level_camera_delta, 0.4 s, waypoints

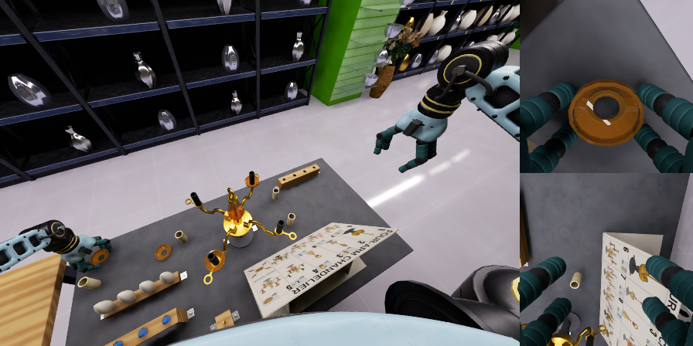R 365 335 339, 0 100 0, 50 0 -87, 58, tips 18 -37 131, 19 37 131, -19 37 131, -19 -37 131. L -613 717 183, 0 100 0, 25 0 97, 45, tips 18 30 131, 19 -30 132, -19 -30 131, -19 30 132. Base. Head -10 50. Camera 736, 0 77 64, 100 0 0

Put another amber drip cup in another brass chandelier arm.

R500500500500500500501t500500500i500500500m500501500r500499500 L509477504500500500483t500492498i500515496m500514496r500486496 B500500500
